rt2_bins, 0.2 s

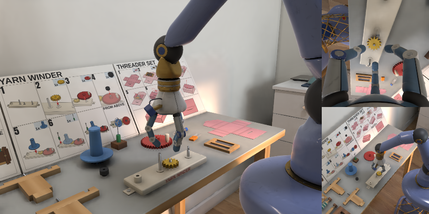R 429 47 86, 1 0 -100, 85 -52 1, 51, tips 0 -34 146, 29 16 146, -29 16 146. Base. Camera 80 646 378, 51 -82 -26, -85 -52 -3

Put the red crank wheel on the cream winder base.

0 140 114 139 128 129 121 160 128 128 128 128 128 128 128 128 128 128 128 128
